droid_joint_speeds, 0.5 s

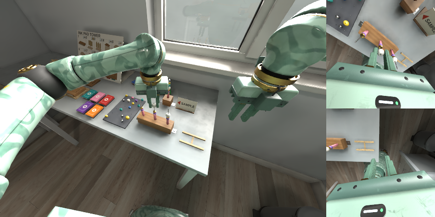R joints 136 47 -108 121 -100 102 -142, 439 -188 212, 0 1 -100, 0 -100 -1, 26. L joints 100 27 -78 100 131 -125 126, 515 94 147, 1 0 -100, 17 -98 0, 19. Torso joints 204. Base. Camera 205 11 475, 66 9 -74, 14 -99 0

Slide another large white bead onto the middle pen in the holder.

[0.00, 0.00, 0.00, 0.00, 0.00, 0.00, 0.00, 0.76, -0.14, 0.00, 0.03, 0.02, -0.13, 0.01, -0.02, 0.87, 0.000, 0.000, 0.000, 0.000]
